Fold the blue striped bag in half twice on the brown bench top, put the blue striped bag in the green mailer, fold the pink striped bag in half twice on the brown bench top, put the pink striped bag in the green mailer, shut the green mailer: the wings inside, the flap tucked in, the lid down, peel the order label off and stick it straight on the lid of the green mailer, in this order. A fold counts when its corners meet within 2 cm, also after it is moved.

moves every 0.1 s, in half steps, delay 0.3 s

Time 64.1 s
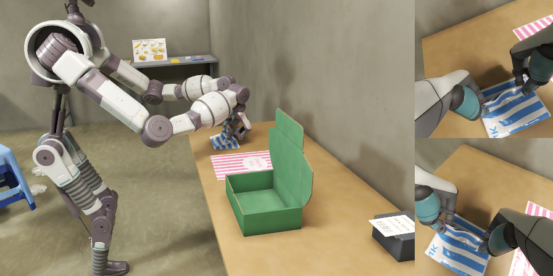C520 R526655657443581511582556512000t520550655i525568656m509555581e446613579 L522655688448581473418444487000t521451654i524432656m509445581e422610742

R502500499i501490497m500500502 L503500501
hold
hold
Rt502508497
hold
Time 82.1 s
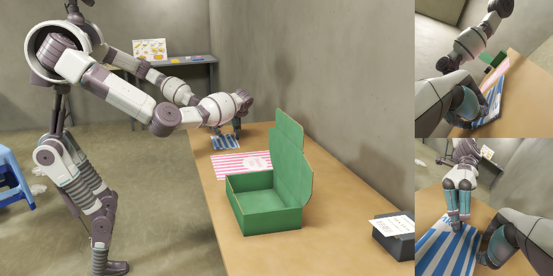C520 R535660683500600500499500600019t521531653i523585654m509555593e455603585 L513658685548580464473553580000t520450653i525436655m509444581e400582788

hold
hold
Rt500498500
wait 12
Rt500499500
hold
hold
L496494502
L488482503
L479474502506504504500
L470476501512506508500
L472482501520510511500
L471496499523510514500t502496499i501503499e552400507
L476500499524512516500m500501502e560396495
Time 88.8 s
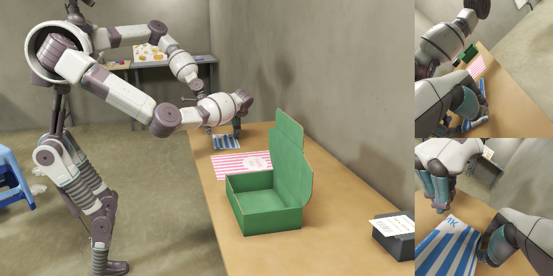C520 R535660683500600500500500600011t522536653i523581654m508554591e455604584 L499653687522597494482510598000t520450653i525436655m509445581e428529781

Li501503499m500501504
L499502492m500500502
L500502478
L500504457
L499506435t501498499
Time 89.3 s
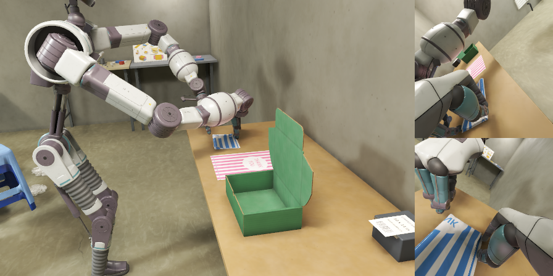C520 R535660683500600500500500600012t522536653i523581654m508554591e455604584 L499653687522597494482510598000t520450653i525434655m509446585e429529781

L499508418
L498508412
L500512416
L501518428i500503499
L507520448
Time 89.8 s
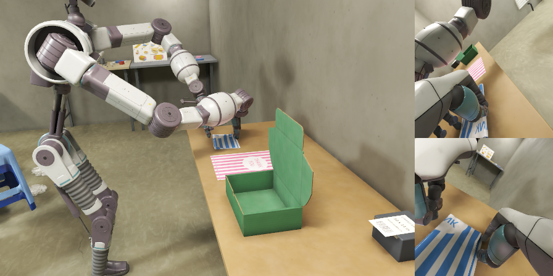C520 R535660683500600500499500600012t522536653i523581654m508554591e455604584 L499655673522597494482510598000t520450653i526435655m509446586e440526768

L513518469
L516514487i501502499
L514506498
L514500503
L512498502t501498499
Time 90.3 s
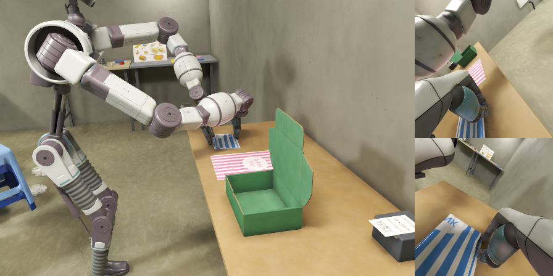C520 R535660683500600500500500600011t522536653i523581654m508554591e455604584 L500659659522597494482510598000t520451653i525435655m509446586e447528757

L509498501t502496498i501507498
Lt502495499i501508498m500500498
Lm500500497
Li500507498m500500497
Lt501494499i500507498m500499497
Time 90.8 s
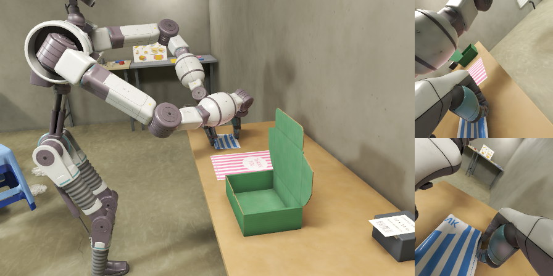C520 R535660683500600500500500600012t522536653i523581654m508554591e455604584 L503659659522597494482510598000t520450652i526435655m509446586e447529757

R500500500 L498500501
R503488501 L487492505t501503500i499497500m500500501
R504472500 L473484509t502520501i497476503m500500507
R504454500500496500500t500495500i500504500m500500502 L459474515496494500500t502526501i496468501m500502510
R499452498500492500500 L451472522491486499500t501529500i496466499m500501509
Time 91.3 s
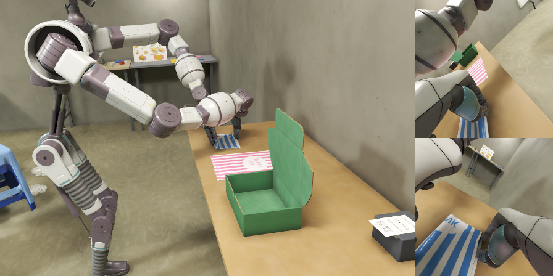C520 R535660683500600500499500600012t522536653i523581654m508554591e455604584 L503659659522597494482510598000t519451653i525436655m509445581e447528758

R489462494500484500500 L452478535482468499500t500518499i499484497m500500505
R476478490500476500500 L458484545472454496500i499490498
R469490489500470500500 L458490550466444497500
R469490489500468500500e506488493 L459488552464442496500e378602619
R470486491498470501500 L459486552465442495500e367612607
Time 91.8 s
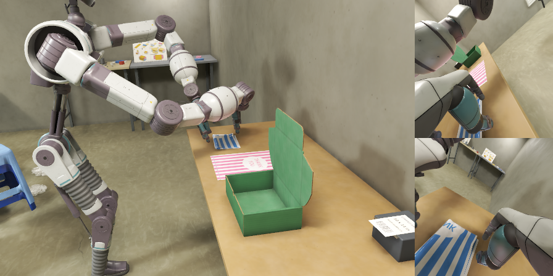C520 R534651682500600500492500600018t521531653i523585654m508554593e457600583 L493653665524596489468518593037t521482654i522404655m509446592e437526771

R471486488498470501500 L459490552468444496500e370608588
R469494487501468502500 L452496552471442493500e382598566
R470500484501464502500 L444504553472440490500e394590548
R469506482501460502500 L434512555477436486500e407586532
R467510483498456501500 L426518556480436482500e425586513
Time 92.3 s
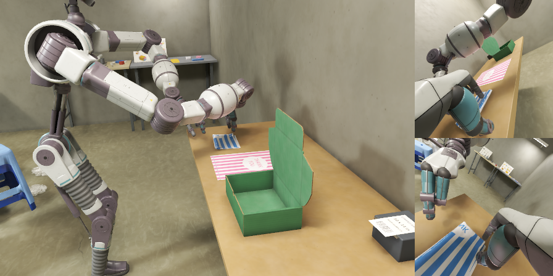C520 R528648679501600500468500595019t521531653i523585654m508554593e458598581 L484650676534591478433540562040t521484653i521400655m509446593e413545792

R469514482499458503500 L427522554482438483500e444582501
R472512485501460502500 L434522549485444485500e462576492
R479510487501470502500 L448518537488456487500e478562488
R485508491498478501500 L464514523492468492500
R492504497498488501500 L481508512496482495500
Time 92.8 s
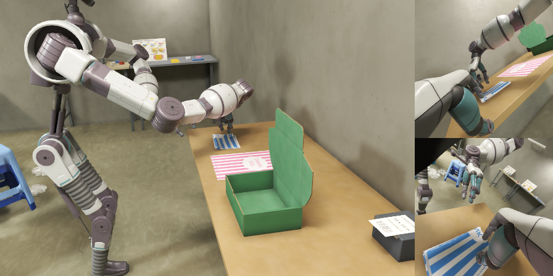C520 R519649675500600501438500579019t522531653i523585654m508554593e459597582 L468652690554582484418556512041t521484653i521400655m509446593e392566799

hold
hold
hold
hold
hold
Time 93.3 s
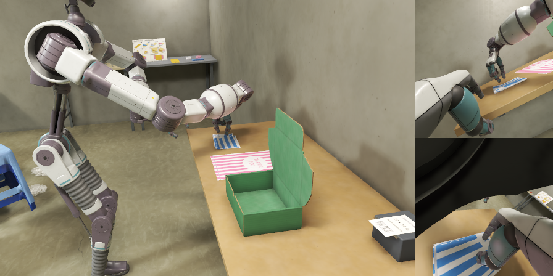C520 R516651673500600501426499567019t522531653i523585654m508554593e459597583 L460654696562578493422561488041t521484653i521400655m509446593e388575797

Le477514503
Le458524504
Le450528505
Le454526504
R499502498 Le455528501
Le457526500
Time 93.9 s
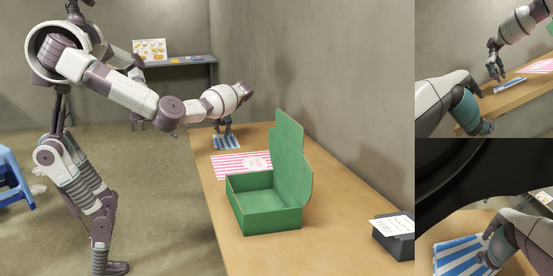C520 R516651673499600501426499567019t522531653i523585654m508554593e459596583 L460654696562578493422561489041t521484653i521400655m509446593e382579798

Le456524499
Le458526498
Le458526498
Le459526495
Le458524493
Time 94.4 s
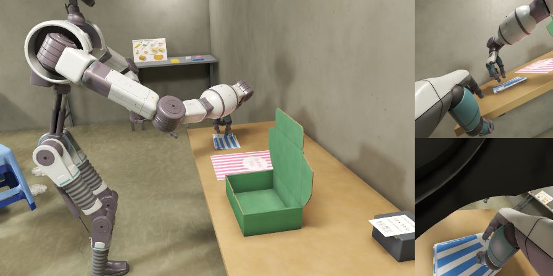C520 R516651673499600501426499567019t522531653i523585654m508554593e459597583 L460654696562578493422561489041t521484653i521400655m509446593e371585798

Le460524493
L500502500e459526491
Le459526491
Le459526489
Le458526487
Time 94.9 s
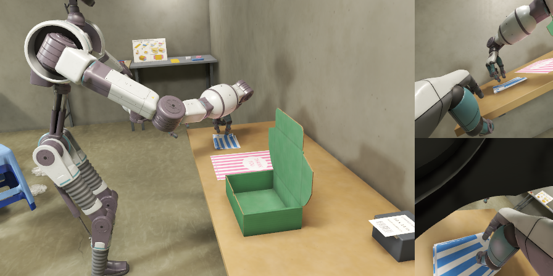C520 R516651673499600501426499567019t522531653i523585654m508554593e459597583 L460654696562578493422561489041t521484653i521400655m509446593e363590797

Le458526487
Le457526485
Le456528483
Le456528482
Le455528480
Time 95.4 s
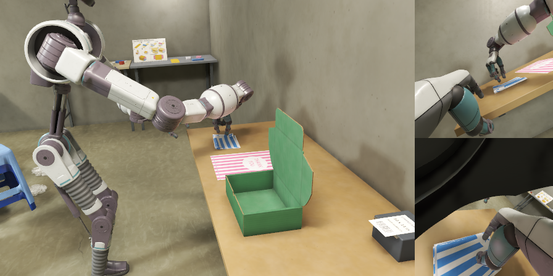C520 R516651673500600501426499567019t522531653i523585654m508554593e459597583 L460654696562578493422561489041t521484653i521400655m509446593e350598794

Le456530477
Le455530475
Le454530472
L500498500e452532468
Le451532466
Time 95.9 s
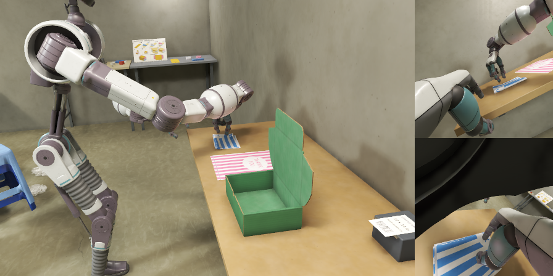C520 R516651673499600501426499567019t522531653i523585654m508554593e459597583 L460654696562578493422561489041t521484653i521400655m509446593e339605789

Le451534464
Le452532462
Le450532458
Le450532453
Le460526460
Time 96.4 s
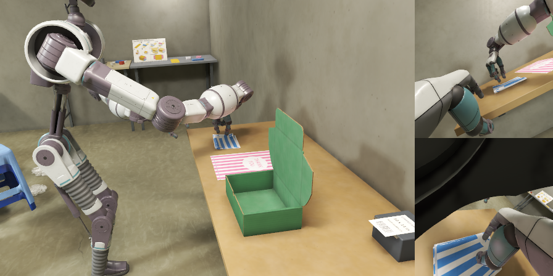C520 R516651673499600501426499567019t522531653i523585654m508554593e459597583 L460654696562578493422561489041t521484653i521400655m509446593e329611782

hold
hold
L501500502
hold
hold
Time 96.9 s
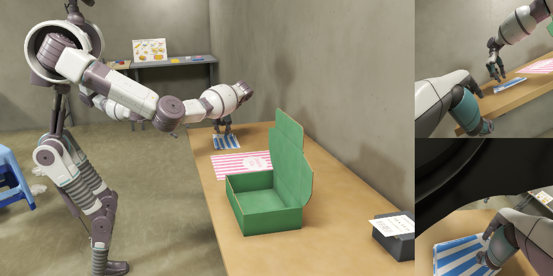C520 R516651673499600501426499567019t522531653i523585654m508554593e459597583 L460654696562578493422561489041t521484653i521400655m509446593e320617773

R500502500t500499500i499502500
R500506500t500495500i499505500
R499508498500502500500t500492500i499508500
R501508497t500489500i499510500
R501508497t500489500i499510500
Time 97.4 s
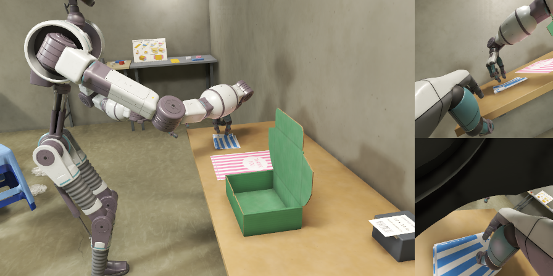C520 R516651673500600501426499567019t521530653i523586654m508554593e459597583 L460654696562578493422561489041t521484653i521400655m509446593e320617774

R500508500
R500508500500502500500
R499508498
R501508497
R501510497
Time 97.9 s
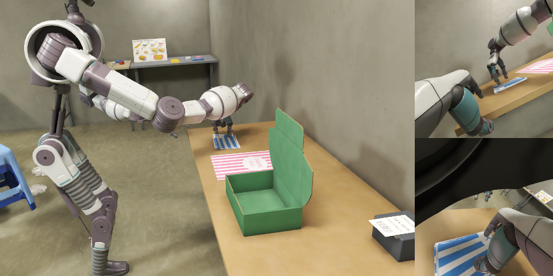C520 R516653673500600501427499568040t521517653i521599654m508554593e459597583 L460654696562578493422561489041t521484653i521400655m509446593e320617774

R500516500
R500526500
R500532500
R500528500
R500518500
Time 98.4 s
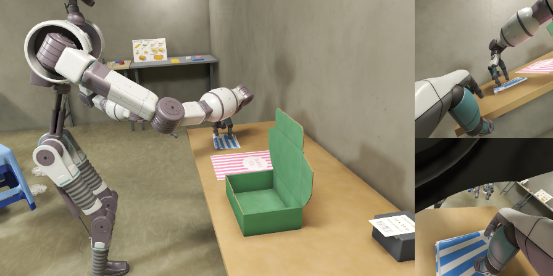C520 R516656672499600501427499568040t521516653i521599654m508554593e458598583 L460654696562578493422561489041t521484653i521400655m509446593e320617774

hold
hold
hold
hold
Rt500501501
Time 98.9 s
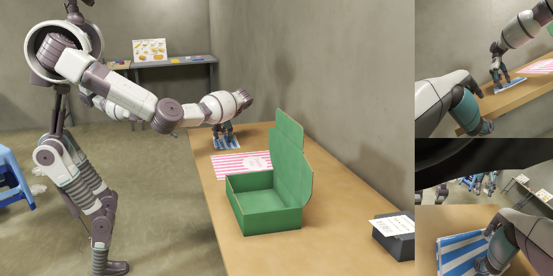C520 R516660672500600500427500568040t521516653i521599654m508554593e457599585 L460654696562578493422561489041t521484653i521400655m509446593e320617774

R502506499500502500500
hold
hold
R499508498501508502500
R499508498501518502500
R497508499501534502500
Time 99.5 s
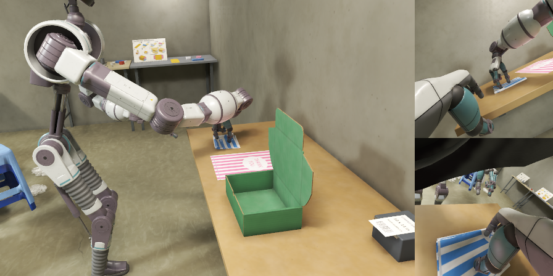C520 R516660672501600500427501569040t521517654i521599654m508554593e457600584 L460654696562578493422561489041t521484653i521400655m509446593e320617774

R497508499501550502500t501500500
R496508500501564502500t502500500
R495508498503570501500i500501501e457542433
R495506498503568501500
R496508495502564499500t502500500
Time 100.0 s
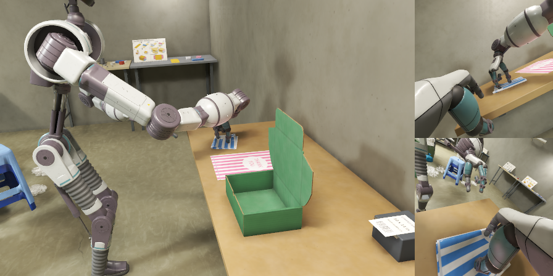C520 R516660673500600499448501586040t520516654i521599654m508554593e454603579 L460654696562578493422561489041t521484653i521400655m509446593e320617774

R498508496502560499500
R498508494500558500500
R497508493500562500500t502499499i500501499
R494508490500570500500
R493508488500574500500i499500499
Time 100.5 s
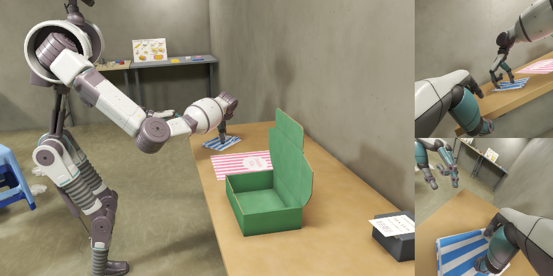C520 R515660672500600500506500600040t521517653i522600655m508554593e443613564 L460654696562578493422561489041t521484653i521400655m509446593e320617774

R490508487500576500500t500499500
R490508487499574498500
R490508487499570498500
R490508487497562499500t500499501i500499501
R490508487498556501500
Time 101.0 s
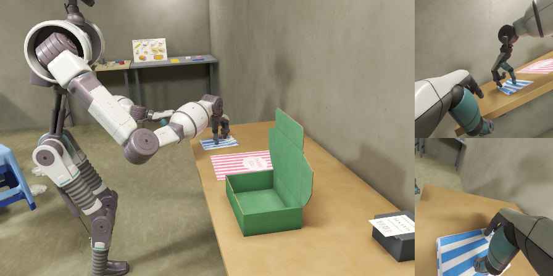C520 R513660669499600500563500578040t522517652i521600654m508554593e430623559 L460654696562578493422561489041t521484653i521400655m509446593e320617774

R488508486498558501500
R485510485498564501500
R484510483497564499500i501499500
R485510485497560499500
R483510485496558502500e474522547
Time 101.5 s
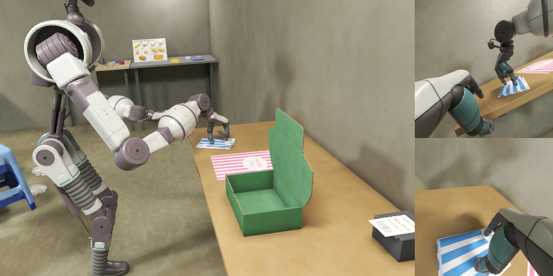C520 R511660667499600501591500541040t521517653i521600655m508554593e422631565 L460654696562578493422561489041t521484653i521400655m509446593e320617774

R481512486496562502500t501498500i500499500e493510535
R479512485496568502500e493508542
R476512484496570502500e483514559
R475512487499568503500e476516568
R475512487497560503500
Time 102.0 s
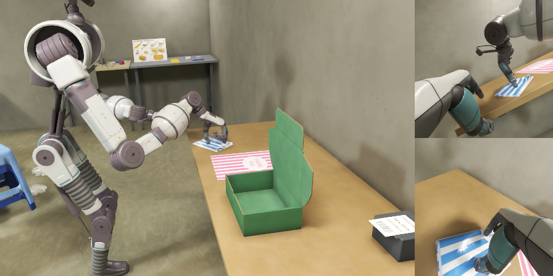C520 R507660662501600501599500483040t521516653i522600655m508554593e414637577 L460654696562578493422561489041t521484653i521400655m509446593e320617774

R481512491497546503500
R488512492497530503500i499499500
R493512494497516503500
R497512497
hold
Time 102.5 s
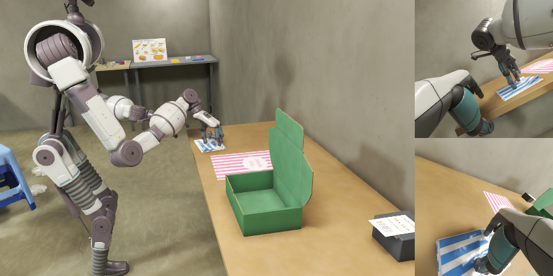C520 R502660660501600501582499443041t522516653i522600655m508554593e409640590 L460654696562578493422561489041t521484653i521400655m509446593e320617774

Rt501499500
hold
R490512498501502502500
R475512497501504502500
R455512495501506502500t501500501
R436512496499508503500
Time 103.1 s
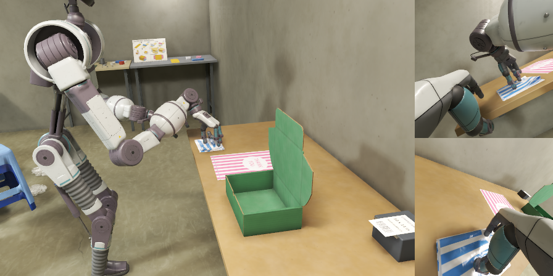C520 R501660660501600500580499441041t522516653i521599655m508554593e409640591 L460654696562578493422561489041t521484653i521400655m509446593e320617774

R431512496499508503500e459518491
R440512497499506503500t500498500i501499500
R462504496
R480488499
R495470498
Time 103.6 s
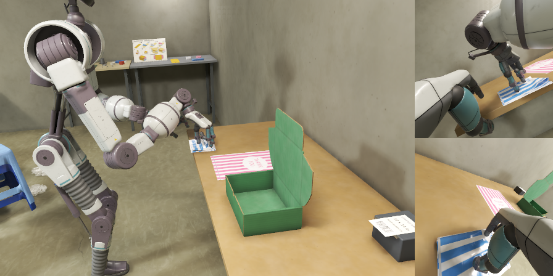C520 R489660659501600501577500436039t524517654i521600655m508554593e401644590 L460654696562578493422561489041t521484653i521400655m509446593e320617774

R500456500t498500500e495500530
R500466500t498501500e483504537
R496486502t498501500e483504527
R500496500
hold
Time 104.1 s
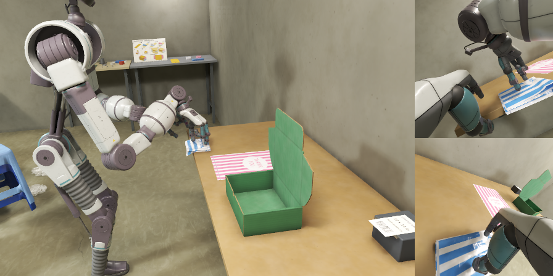C520 R486654658500600500577500436041t524515654i522599655m508554593e400644592 L461654696562578493422561489041t521484653i521400655m509446593e320617774

Rt499500500
Rt499498500i499502500 Lt500501500i500499500
R494500496500494496500t500497500i500504500 L500500494t500504500i500497500
R488500492500486489500t500497500 L501498487
R479500485499478483500 L502498480501500502500
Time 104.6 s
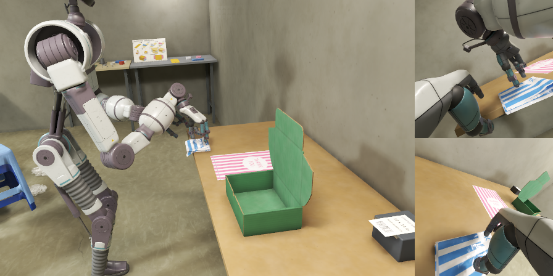C520 R486652659500600500577500436040t522516653i522599655m508554593e398645595 L460654696562578493422561489041t521484653i521400655m509446593e320617774

R477500481500472478500i500501500 L505496474t500501500
R475500482499470477500 L505496474499500503500
R475500482499468477500e470500402 L505496474499500503500
R473500483500468478500e471494399 L505496474
R475502482502468478500e471488397 L505498474499500503500
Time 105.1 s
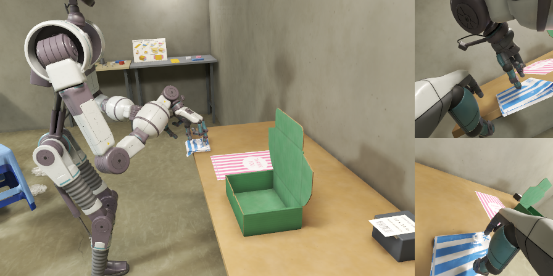C520 R483652656510599500584491447045t521513654i522603655m508554593e393646584 L461653692562579493421561489046t521487653i521397655m509446593e321620771

R475500482502470478500e471484397 L505498474
R475502482502470478500 L503498475500500504500
R477500481499468477500 L503496475
R476502479499468477500 L505496474
R476500479502468478500 L505496474501500502500e517516484
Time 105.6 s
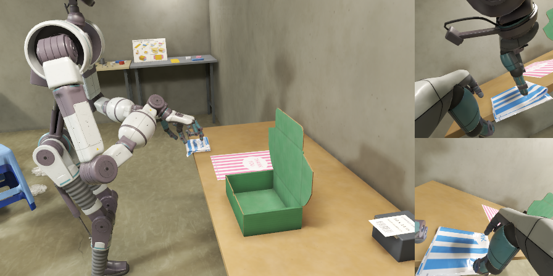C520 R477652652529595505592473472045t521513654i522603655m508554593e386644560 L462653686560580492420559488046t521488653i521397655m509446593e324624767

R476502479502468478500 L504496472e520516485
R477502481501470476500 L505496474499500503500e515516483
R477506481500472474500 L503502477500500500500e503516477
R481512484503478471500 L499512483500500489500e482514473
R482522488504484468500 L493528488502500478500e456514466
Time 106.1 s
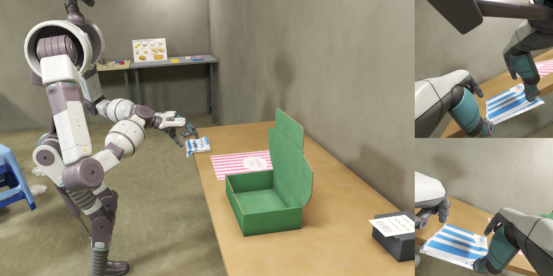C520 R472651648545588515589455497045t521513654i522603655m508554593e381636535 L463651679558581493419557489046t521488653i521397655m509446593e328628763

R484534493507490465500e450494479 L489542494502500469500e435514458
R487534495507496460500e451502496 L487546499504502464500e435512453
R490538496507498460500 L487552499504502462500e457506468
R493538499508498462500 L488552498504502462500e484506483
R502536499506498463500 L502548499504502462500
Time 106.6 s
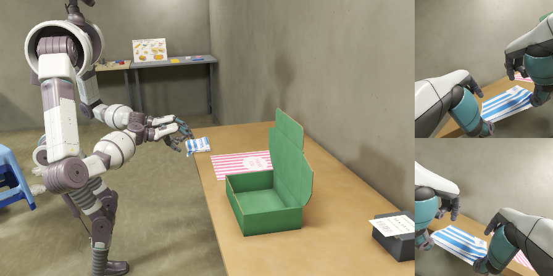C520 R467655645565571526571431511045t521513654i522603655m508554593e369629520 L463656675570571494429569489046t521487653i521397655m509446593e319632753

R512530502507500465500 L516540502504502464500
R524518505506500472500 L532522504503502471500
R533508506505500481500 L541510505503502481500
R535502505501500487500 L544502508502500488500
R528500504501500491500 L536504504501500491500
